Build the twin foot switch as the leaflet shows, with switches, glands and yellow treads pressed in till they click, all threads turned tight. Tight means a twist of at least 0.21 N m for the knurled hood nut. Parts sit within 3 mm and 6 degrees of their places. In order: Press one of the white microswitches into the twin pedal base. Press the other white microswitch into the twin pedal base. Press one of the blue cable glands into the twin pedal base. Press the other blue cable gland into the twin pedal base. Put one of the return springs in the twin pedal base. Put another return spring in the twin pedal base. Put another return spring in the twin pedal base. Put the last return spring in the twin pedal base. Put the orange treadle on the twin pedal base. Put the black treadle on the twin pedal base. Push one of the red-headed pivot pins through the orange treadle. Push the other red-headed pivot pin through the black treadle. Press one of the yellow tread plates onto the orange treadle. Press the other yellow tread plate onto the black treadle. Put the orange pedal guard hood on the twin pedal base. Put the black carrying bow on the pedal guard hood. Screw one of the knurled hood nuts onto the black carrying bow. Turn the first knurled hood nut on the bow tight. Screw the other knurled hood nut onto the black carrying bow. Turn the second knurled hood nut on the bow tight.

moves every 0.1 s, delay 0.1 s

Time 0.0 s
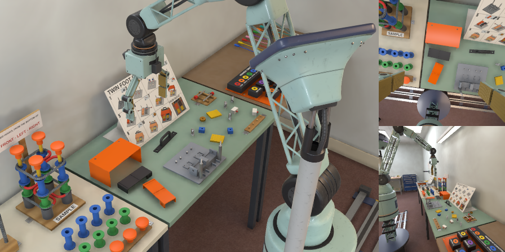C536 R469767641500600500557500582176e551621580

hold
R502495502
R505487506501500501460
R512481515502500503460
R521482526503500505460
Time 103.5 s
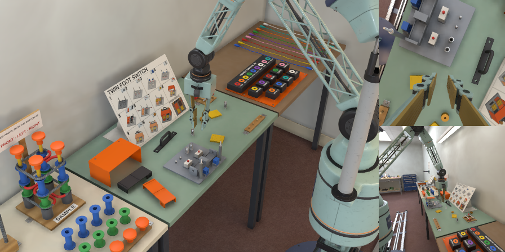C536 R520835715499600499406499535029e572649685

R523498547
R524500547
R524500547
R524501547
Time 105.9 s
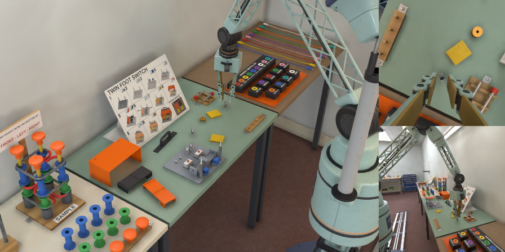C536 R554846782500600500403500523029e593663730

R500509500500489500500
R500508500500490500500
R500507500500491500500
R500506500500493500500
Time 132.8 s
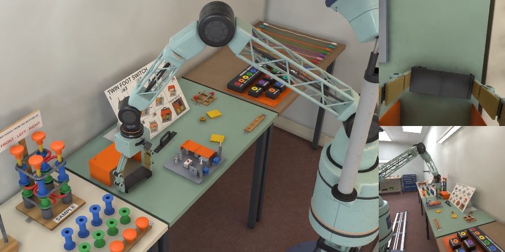C536 R453857644500600500436500423144e530682640

R500500500500500500490
hold
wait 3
R501495499500503500500
R503491497500506500500
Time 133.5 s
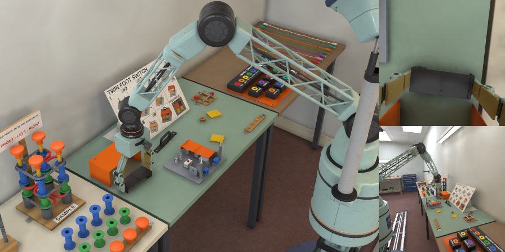C536 R453857644499600500436500423144e530682640

R505489496500510500500
R507490495500514500500
R509492493500517499500
R510494492500518499500
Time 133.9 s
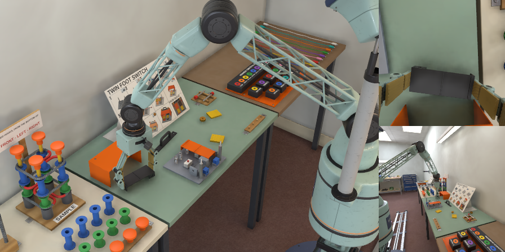C536 R456853642499600500421499438144e533678638

R510497493500518499500
R510498494500518499500
R510500493500518499500
R509501493500518500500
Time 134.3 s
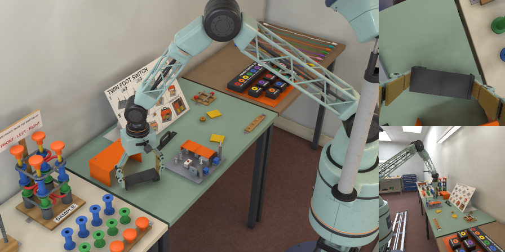C536 R460852639500600500409500459144e534676637

R508502494500516500500
R509503494500514499500
R507505495500512499500
R505506496500509500500
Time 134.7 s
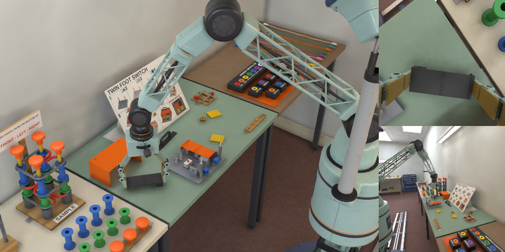C536 R464854636500600500402500482144e535675635

R503507497500506500500
R502506498500504500500
R501503500
R501500500
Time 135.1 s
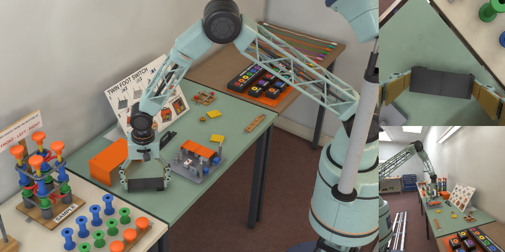C536 R465857635500600501400500490144e534676634

hold
hold
R500500500500500500513
hold
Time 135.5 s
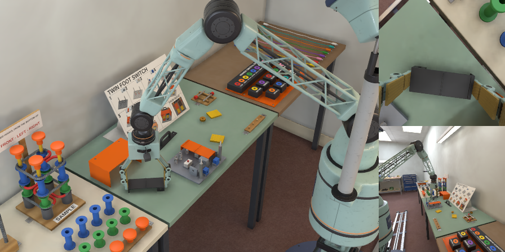C536 R465857635500600500400500490144e534676634

hold
hold
hold
hold
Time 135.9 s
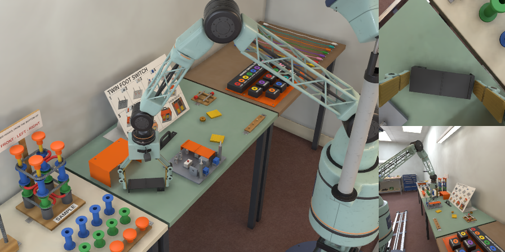C536 R465857635500600500400500490157e534676634

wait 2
R500494500500503500500
R500488500500506500500
R500485500500509500500
R501488500500513500500
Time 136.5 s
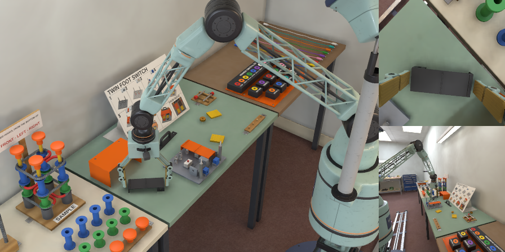C536 R465854635499600501400500495157e535674634

R501490500500516500500
R500491500500517500500
R499492500500518499500
R500494500500518499500
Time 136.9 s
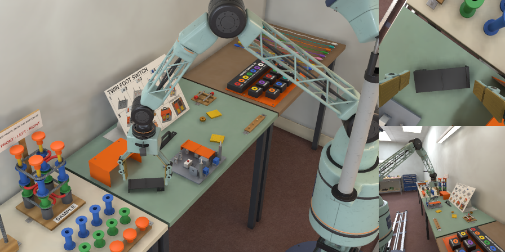C536 R465849635499600501402499520157e538671634

R501495501500518500500
R501495501500518500500
R500496500500518500500
R500496499500518500460
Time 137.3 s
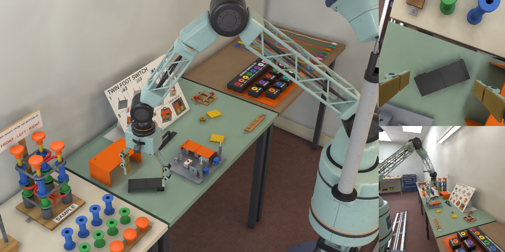C536 R465847635500600501410500543157e539670634

R500497500500517500460
R500497500500517500460
R500498500500518500500
R500498500500518500460
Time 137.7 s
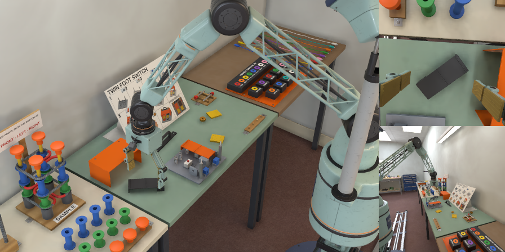C536 R465845635500600501427500568141e539669634

R500498500500517500460
R500498500500517500460
R501498500500518500467
R501499500500518500500
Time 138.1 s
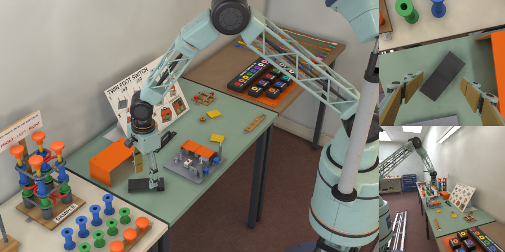C536 R465845635500600501448499585084e540668634

R500499500499518500500
R500499500499517500500
R500500501500516500500
R500501500500514500500
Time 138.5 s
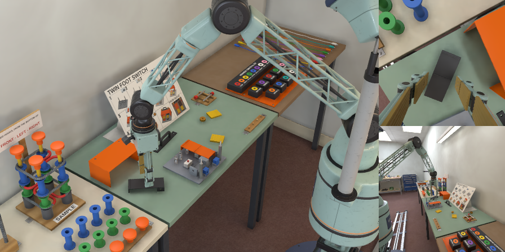C536 R466844635500600500469500595072e540668634

R500501500500511500500
R500501500500509500500
R500502500500506500500
R500502500500504500500
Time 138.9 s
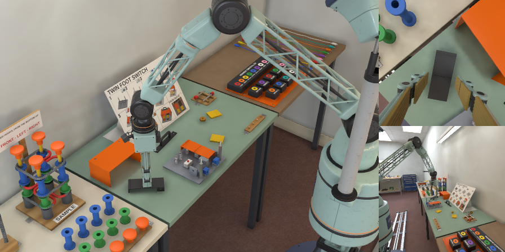C536 R466845635500600500488500599072e540668634

hold
hold
hold
R501506499
R501512499
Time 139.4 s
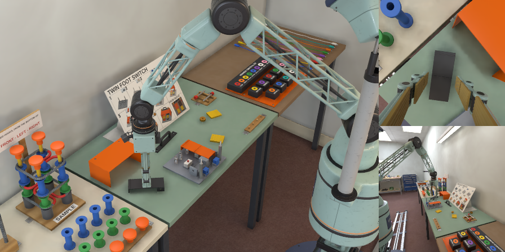C536 R466845636500600500490500600072e540668635

R500514500500501499500
R500512500
R500509500500500500500
R501506500
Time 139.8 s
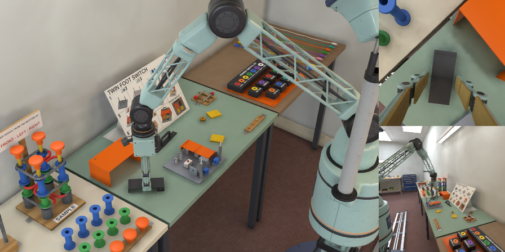C536 R466850635501600500491500600072e537672634

hold
hold
hold
R499500500500500500460
R499500500500500500460
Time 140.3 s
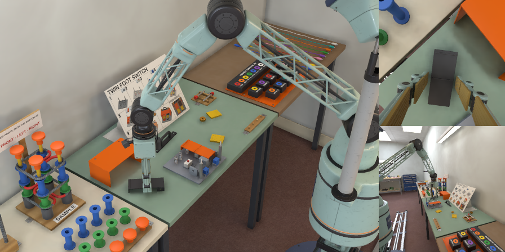C536 R466852635501600500491500600072e536672634

R500500500500500500460
R501500500500500500460
R500500500500500500490
R500500500500500500490
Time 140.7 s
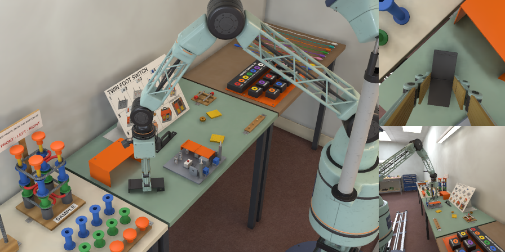C536 R466852635501600500491500600057e536673634

R500500500500500500490
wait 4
R502491502500501500500
R506482504500503500500
R515473511500507500500
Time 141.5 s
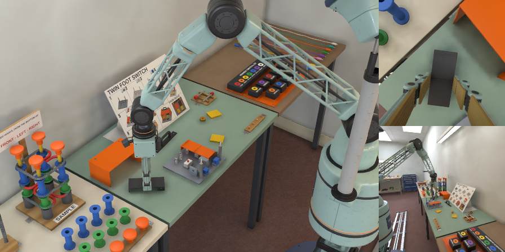C536 R467848636500600500493500600057e538670635

R524472518500511500500
R532475524500515499500
R535480527500517499500
R537486529500518498500
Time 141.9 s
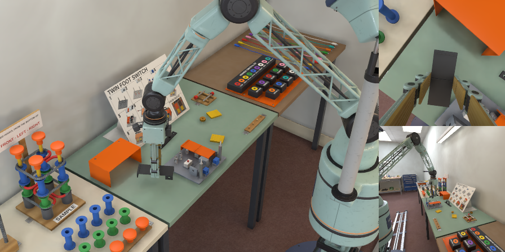C536 R479838645499600500513500599056e549658641

R537490529500518498500
R537493528500518498500
R536496528501518498500
R533497526501516498500
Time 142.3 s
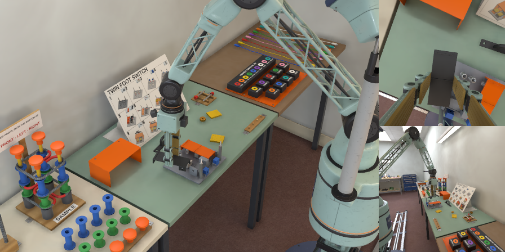C536 R493835656499600499536501593056e556652647

R529500522501514498500
R523503518501512498500
R518505514501509499500
R512506509501506499500
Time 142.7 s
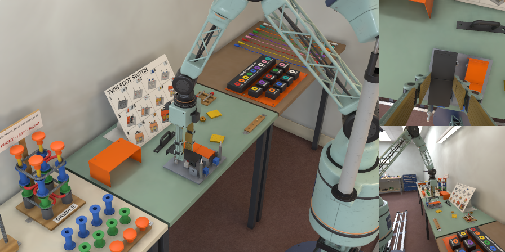C536 R505836665500600500554501584056e561648653

R508505505500503499500
R503503502
hold
hold
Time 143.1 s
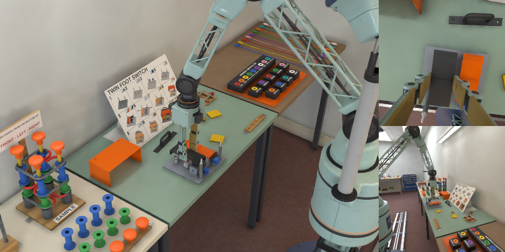C536 R507838667501600499558500582056e560649656

hold
R499501500
R499503500500501500500
R499506501
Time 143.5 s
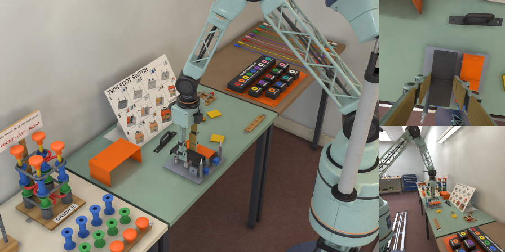C536 R507839667501600500558500581056e560650656

R500508500
R500509500
R500509500
R500507500
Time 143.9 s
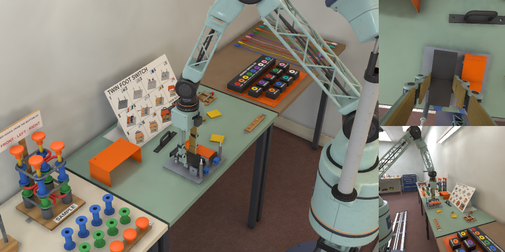C536 R507843667501600500558500581056e558652656

R500505500
R500503500
R500502500
hold
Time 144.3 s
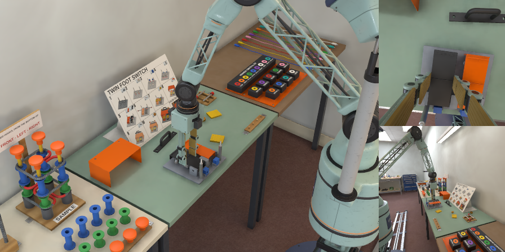C536 R507845667501600500558500581057e556654657

hold
hold
hold
R500500500500500500510
R500500500500500500505
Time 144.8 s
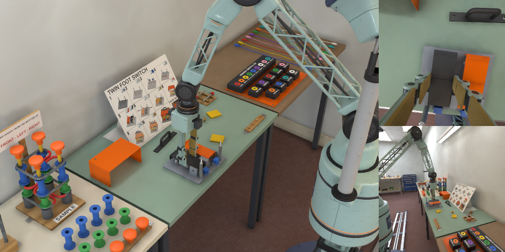C536 R507845667501600500558500581057e555654657

hold
hold
hold
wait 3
R500491500
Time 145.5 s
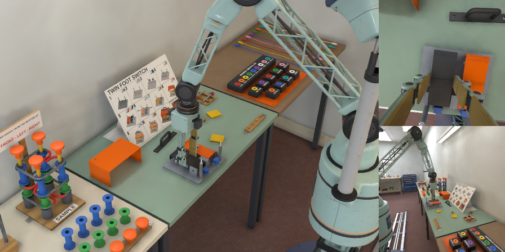C536 R507845667501600500558500581062e556654657

R501481502500499500470
R503473511500496500500
R505474522500493500500
R507477536500489500500
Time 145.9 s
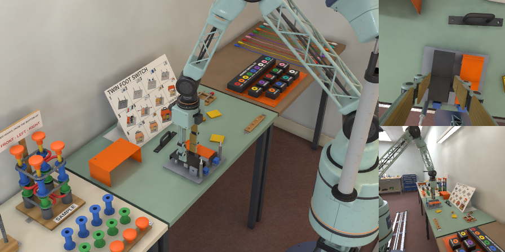C536 R508837670500600500555500584054e563647658

R511480545500486500500
R511485551500484499500
R513488552500483499500
R512492552501483499500
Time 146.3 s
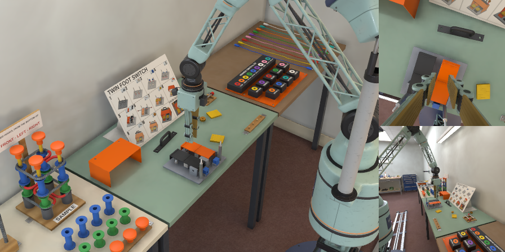C536 R512829689500600499536501593032e571644670

R513493553501484500500
R512495554502484500500
R513496554502483500500
R512497553502483499500
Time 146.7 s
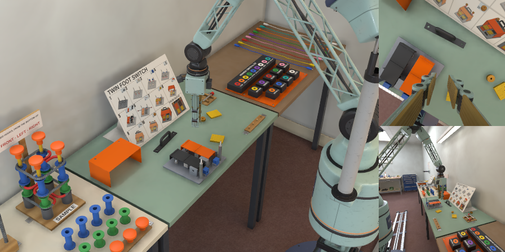C536 R517826709500600498515502599032e576644680

R512499554502483499500
R512501554502483500500
R513501554502483500500
R513501554502483500500
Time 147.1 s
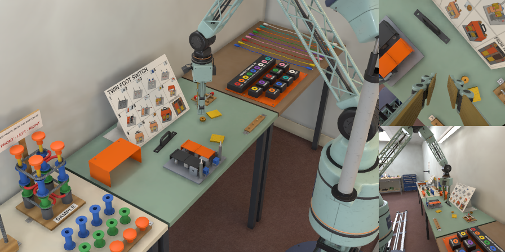C536 R523825735500600498486502599032e581647696

R512503554502483500500
R513504553502483500500
R512504554502483500500
R512506554502484500500
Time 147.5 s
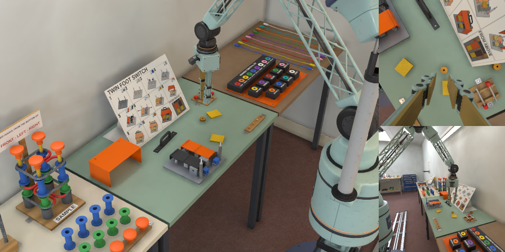C536 R528826758500600498461502592032e585652710

R512508554502484500500
R512509553503483500500
R512511553503483500500
R511513552502484500500
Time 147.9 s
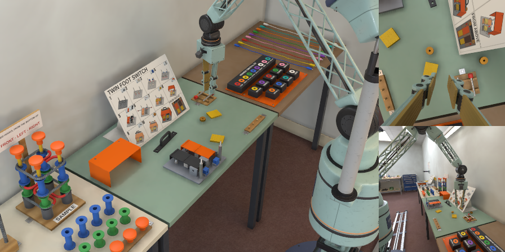C536 R533829781500600498439501579032e588660723

R511516551502484500500
R510519545502486500500
R509520538503488500500
R506521529503491500500
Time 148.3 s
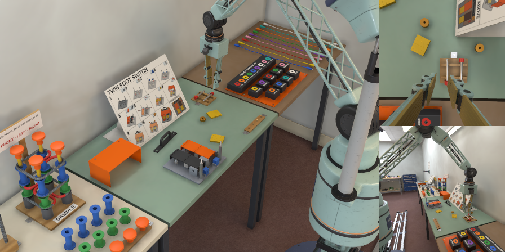C536 R538836801500600498423502564032e589671736

R503521520502494501500
R501518510502497500500
R501513504502499500500
R499506500
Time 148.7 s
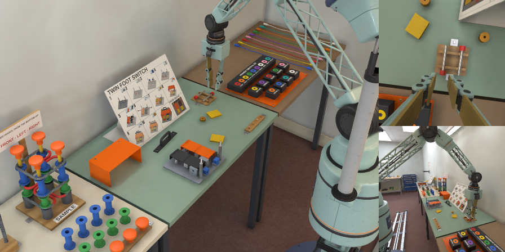C536 R540844809500600499418501558032e589677741

R500502500
hold
hold
R500506500
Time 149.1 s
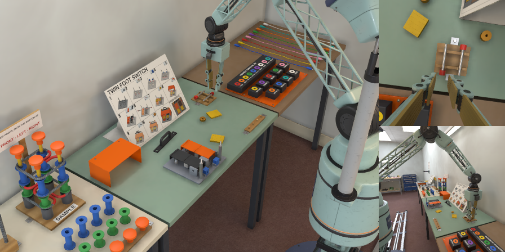C536 R540845809500600500418500558032e588677741

R500512500501500500500
R501515500
R501513499
R500509500
